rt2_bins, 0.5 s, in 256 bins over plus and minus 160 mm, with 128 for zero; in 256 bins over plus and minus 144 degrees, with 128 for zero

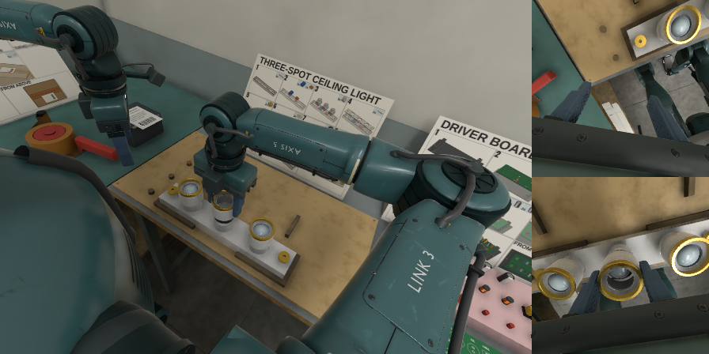R 354 -2 104, 0 0 -100, -1 -100 0, 53. L 314 219 171, 0 0 -100, -60 -80 0, 80. Base. Camera 87 -194 512, 66 28 -70, 49 -86 13

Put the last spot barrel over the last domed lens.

0 128 128 119 128 128 128 155 128 128 128 128 128 128 70 128 128 128
